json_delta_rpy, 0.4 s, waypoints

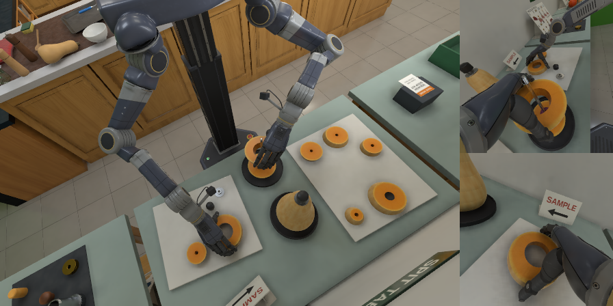R 577 -257 22, 6 33 -94, 100 -1 6, 96, tips 15 -29 114, 21 121 115, 4 121 116, -12 120 114, -28 110 98. L 417 1 153, -20 -29 -94, -66 75 -9, 96, tips 16 21 118, 21 -114 120, 4 -112 122, -13 -108 121, -28 -105 102. Base. Camera 757 -198 866, -48 11 -87, 45 88 -14

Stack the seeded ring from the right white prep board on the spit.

{"right": {"position": {"x": -0.1, "y": -0.1, "z": -0.9}, "rotation": {"roll": -0.1, "pitch": 0.0, "yaw": -0.1}, "thumb": {"thumb_x": -0.3, "thumb_y": 0.6, "thumb_z": -0.4}, "index": {"index_x": 0.0, "index_y": -7.9, "index_z": 4.8}, "middle": {"middle_x": 0.0, "middle_y": -2.8, "middle_z": 1.5}, "ring": {"ring_x": 0.0, "ring_y": -7.5, "ring_z": 5.2}, "little": {"little_x": 0.1, "little_y": -5.0, "little_z": 3.8}}, "left": {"position": {"x": 0.4, "y": 0.4, "z": -78.9}, "rotation": {"roll": 0.1, "pitch": -0.1, "yaw": 0.0}, "thumb": {"thumb_x": -3.8, "thumb_y": -10.5, "thumb_z": 3.0}, "index": {"index_x": -0.4, "index_y": 14.7, "index_z": 5.2}, "middle": {"middle_x": 0.5, "middle_y": 7.5, "middle_z": 1.2}, "ring": {"ring_x": 1.8, "ring_y": 8.4, "ring_z": 2.1}, "little": {"little_x": -0.1, "little_y": -0.5, "little_z": -0.3}}, "base": {"forward": -0.1, "left": 0.1, "turn_left": 0.0}}
